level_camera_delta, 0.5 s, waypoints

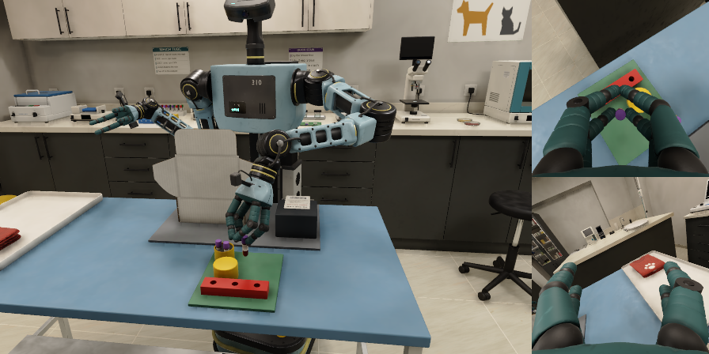R -571 214 1236, -39 7 -92, -84 38 38, 112, tips 19 -66 131, 19 66 131, -19 66 131, -19 -66 131. L -65 383 694, -36 84 -41, -75 0 66, 0, tips 19 5 131, 19 -7 131, -19 -14 131, -19 14 131. Base. Camera 514, -1 33 94, 100 2 0

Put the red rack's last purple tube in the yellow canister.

R499500500 L446508604500474500501t500497499i500504498m500506498r500494498 B500500500
